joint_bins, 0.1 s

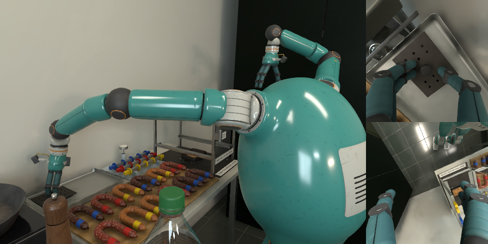R joints 122 91 -65 115 127 -111 -30, 329 -278 402, 0 0 -100, 0 100 0, 126, tips 0 -75 146, 12 74 147, -12 74 147. L joints 88 76 -117 44 -56 56 -41, 497 672 34, 5 17 -98, 94 -35 -1, 43, tips 0 30 145, 12 -30 146, -12 -30 147. Torso joints 461. Base. Camera -476 757 504, 81 -54 -23, -55 -83 1

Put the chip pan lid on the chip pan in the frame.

128 128 128 128 128 128 128 255 128 128 128 128 128 128 128 128 128 128 128 128 128 128 128 128 70 128 128 128 128 128 128 128 128 128 128 128 128 128
